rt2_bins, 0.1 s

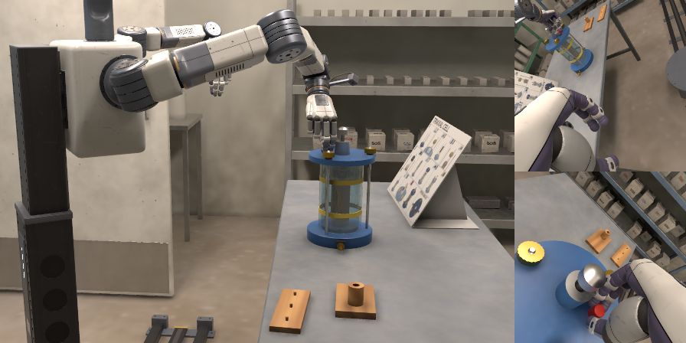R 576 -231 252, 0 0 -100, -39 -92 0, 10, tips 15 33 124, 24 57 126, 6 59 126, -10 41 61, -22 40 55. L 565 457 332, 0 0 -100, 11 99 0, 39, tips 15 -20 125, 23 -73 125, 7 -74 125, -10 -40 66, -21 -39 59. Base. Camera -369 -1624 577, 46 86 -23, 88 -47 0

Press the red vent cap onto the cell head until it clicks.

0 128 128 128 128 128 128 255 128 128 128 128 128 128 128 128 128 128 128 128 128 128 128 128 128 128 128 128 128 152 128 128 128 128 128 128 128 128 128 128 128 128 128 128 128 128 128 128
